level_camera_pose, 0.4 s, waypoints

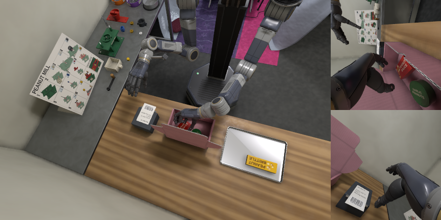R -243 789 426, -22 74 -63, -24 -67 -70, 96, tips 15 -12 123, 21 106 124, 4 106 125, -13 107 122, -28 104 102. L -36 920 267, -43 72 -55, 80 3 -60, 64, tips 15 -7 124, 24 -86 125, 7 -85 125, -10 -40 60, -22 -40 54. Base. Camera 1008, -13 92 36, 99 14 0
R439697357478574437476433430096t500500500i500500500m500500500r500500500l500500500 L491730317457572445580503440064t500500500i500500500m500500500r500500500l500500500 B500500500

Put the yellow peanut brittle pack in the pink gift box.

R439697357478574436476433430096 L506725313472574439593506465064r500500503l500501504
